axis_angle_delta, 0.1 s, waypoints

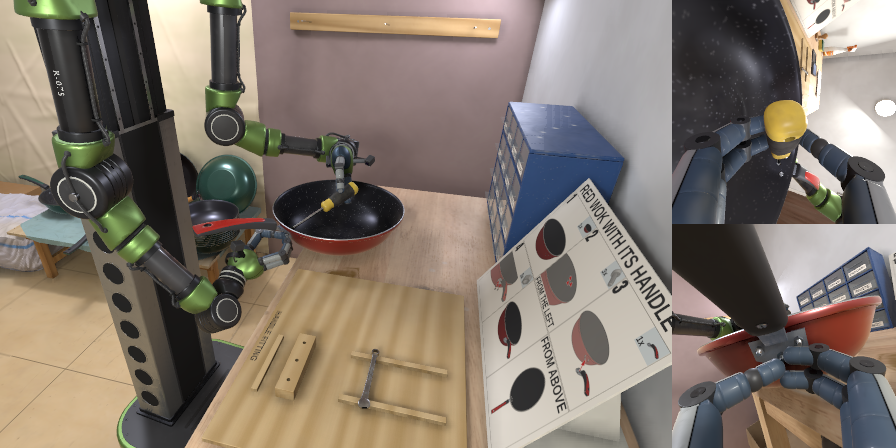R 291 22 929, 55 76 34, 84 -52 -19, 0, tips 0 -8 129, 12 8 130, -12 3 128. L 382 147 997, 30 -87 -40, -1 -42 91, 25, tips 0 21 144, 12 -21 145, -12 -21 146. Base. Camera 679 -742 1439, -29 82 -49, 94 34 2

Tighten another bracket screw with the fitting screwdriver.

right position: 0.1 0.0 0.0; rotation: -0.62 -0.74 0.27 0.9; thumb: 0.0 0.5 -0.3; index: 0.0 -0.9 -0.6; middle: 0.0 -0.1 -0.1
left position: 0.4 0.6 0.4; rotation: 0.47 0.84 0.27 2.5; gripper: 1.1; thumb: 0.0 -2.6 -1.1; index: 0.0 2.4 -1.0; middle: 0.0 2.3 -0.9
base: 0.1 0.0 0.0
